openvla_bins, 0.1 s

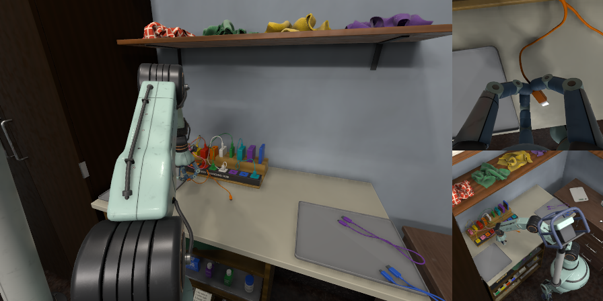R -177 132 936, 8 91 41, 53 31 -79, 2, tips 0 1 133, 14 6 133, -11 1 132. Base. Camera 551, 0 -92 -40

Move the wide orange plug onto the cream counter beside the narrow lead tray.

129 130 129 126 144 140 0 128 128 128 128 128 128 128 128 128 128 128 128
